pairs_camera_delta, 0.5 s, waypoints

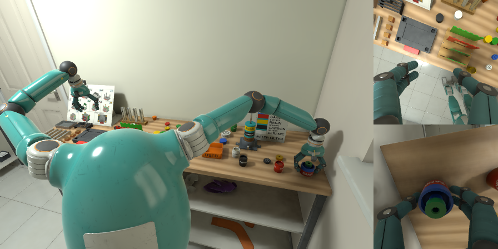R 573 211 954, 7 86 50, -92 -13 37, 56, tips 0 -37 145, 12 36 146, -12 36 147. L -533 -90 1093, 6 72 70, 100 -6 -3, 70, tips 0 44 145, 12 -43 146, -12 -43 146. Base. Camera 708, -6 -87 -49

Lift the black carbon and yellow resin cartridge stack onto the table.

R: position x=-11 y=-50 z=-27 rotation rx=+0.3 ry=+0.0 rz=+0.0 grip=+19 thumb thumb_x=+0 thumb_y=-10 thumb_z=+0 index index_x=+0 index_y=+9 index_z=+0 middle middle_x=+0 middle_y=+10 middle_z=+0 | L: position x=+0 y=+0 z=+0 grip=+1 thumb thumb_x=+0 thumb_y=+0 thumb_z=+0 index index_x=+0 index_y=+1 index_z=+0 middle middle_x=+0 middle_y=+1 middle_z=+0 | base forward=+0 left=+0 turn_left=+0.0
